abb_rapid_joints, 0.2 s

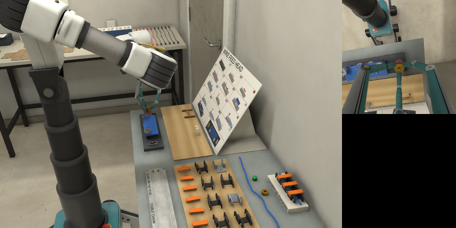R joints 60 6 -100 112 57 -90 58, 329 153 63, 0 0 -100, 64 77 0, 23, tips 0 -17 198, 16 9 199, -16 9 199. Torso joints 486. Camera 279 -1098 715, 11 87 -49, 99 -15 -5
MoveAbsJ [59.6,6.1,-100.3,111.6,56.8,-89.8,57.9], vmax, fine, tool0;
g_MoveTo 23.2;
Set_thumb [0.0,-17.2,198.4];
Set_index [16.2,9.4,198.7];
Set_middle [-15.5,9.4,198.9];
Set_torso [486.0];

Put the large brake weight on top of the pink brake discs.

MoveAbsJ [59.2,6.2,-100.8,111.1,56.2,-89.2,57.6], vmax, fine, tool0;
g_MoveTo 8.3;
Set_thumb [0.0,-6.5,195.3];
Set_index [-0.3,1.1,192.7];
Set_middle [1.6,-0.5,192.6];
